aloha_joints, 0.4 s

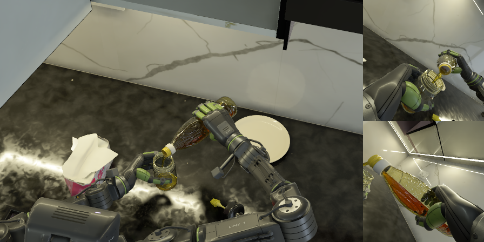R joints 51 120 -75 112 63 30 28, 408 -515 182, 79 7 -60, 58 19 79, 37, tips 16 21 123, 21 75 124, 4 72 124, -13 75 121, -28 89 109. L joints 69 -10 -88 85 14 -23 136, 348 -370 118, -38 -90 -23, -92 40 -2, 57, tips 15 -5 124, 21 -76 125, 4 -78 125, -12 -79 121, -27 -77 109. Torso joints 350. Camera -603 17 1567, 58 -27 -77, -45 -89 -3
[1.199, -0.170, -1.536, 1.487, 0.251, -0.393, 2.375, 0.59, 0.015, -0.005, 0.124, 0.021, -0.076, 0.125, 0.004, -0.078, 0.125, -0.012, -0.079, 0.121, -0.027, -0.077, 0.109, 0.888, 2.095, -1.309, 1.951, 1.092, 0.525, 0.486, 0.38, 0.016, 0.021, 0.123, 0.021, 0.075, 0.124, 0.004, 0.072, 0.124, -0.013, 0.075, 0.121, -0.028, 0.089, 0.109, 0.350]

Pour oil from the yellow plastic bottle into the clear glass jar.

[1.200, -0.169, -1.536, 1.489, 0.252, -0.394, 2.375, 0.43, 0.016, -0.030, 0.122, 0.021, -0.061, 0.123, 0.004, -0.069, 0.123, -0.012, -0.076, 0.121, -0.027, -0.075, 0.109, 0.888, 2.097, -1.304, 1.952, 1.090, 0.523, 0.484, 0.23, 0.017, 0.043, 0.119, 0.021, 0.063, 0.124, 0.004, 0.071, 0.124, -0.013, 0.073, 0.121, -0.028, 0.087, 0.110, 0.350]
